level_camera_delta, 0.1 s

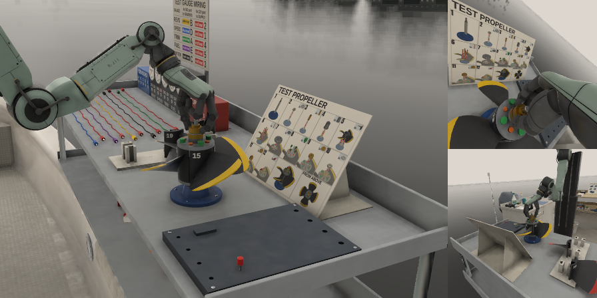R -68 377 1273, 1 100 1, 93 -1 -37, 25, tips 20 31 148, 32 71 149, 8 78 150, -14 51 68. Base. Camera 1466, 0 33 94, 100 -1 0

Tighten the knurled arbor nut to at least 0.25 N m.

R497499497499518501485t504540484i496482492m499476488r500499500 B500500500
